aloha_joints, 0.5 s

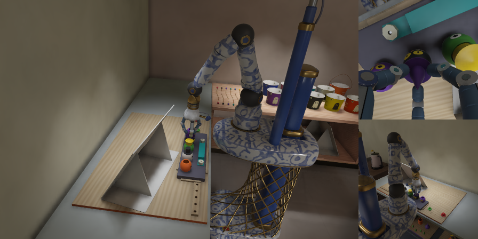R joints -53 21 -42 139 30 28 -53, 352 71 102, 1 0 -100, 79 62 1, 30, tips 0 -23 146, 20 11 146, -20 11 146. Torso joints 556. Base. Camera 309 1219 787, 8 -88 -47, -99 -12 6
[-0.917, 0.362, -0.740, 2.425, 0.528, 0.490, -0.927, 0.21, 0.000, -0.023, 0.146, 0.020, 0.011, 0.146, -0.020, 0.011, 0.146, 0.556, 0.000, 0.000, 0.000]

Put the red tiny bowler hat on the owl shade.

[-1.052, 0.242, -0.934, 2.419, 0.351, 0.594, -0.824, 0.24, 0.000, -0.026, 0.146, 0.022, 0.013, 0.146, -0.022, 0.013, 0.146, 0.556, 0.000, 0.000, 0.000]
